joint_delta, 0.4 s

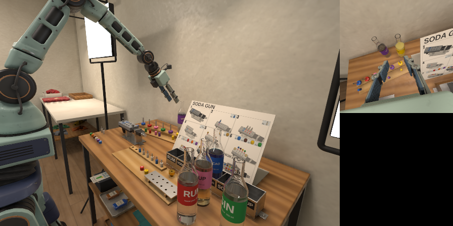R joints -4 27 -6 101 10 13 -8, 696 -4 268, 63 0 -78, -1 -100 0, 53. Torso joints 447. Base. Camera 63 -734 422, 63 74 -24, 77 -64 1

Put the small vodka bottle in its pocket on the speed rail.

R469625492276488614523501 B500500500
